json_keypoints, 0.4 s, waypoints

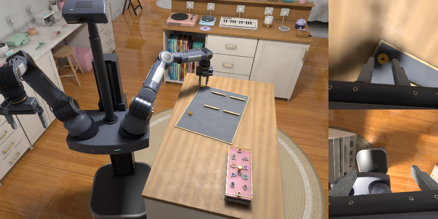R 395 -203 1285, 0 0 -100, 0 -100 0, 110. L -377 604 930, 0 0 -100, 7 100 0, 35. Base. Camera 1144 317 1983, -76 1 -65, 2 100 -1
{"right": {"points": [394.7, -203.2, 1404.7, 394.8, -138.2, 1284.6, 394.6, -268.2, 1284.7]}, "left": {"points": [-376.8, 604.3, 1050.1, -375.4, 631.9, 930.2, -379.2, 577.1, 930.1]}, "base": [0.0, 0.0, 0.000]}

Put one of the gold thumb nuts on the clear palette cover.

{"right": {"points": [394.7, -203.2, 1404.7, 394.7, -138.1, 1284.7, 394.5, -268.1, 1284.7]}, "left": {"points": [-377.8, 603.9, 1025.0, -375.3, 631.2, 905.0, -379.1, 576.4, 905.1]}, "base": [0.1, 0.0, 0.000]}
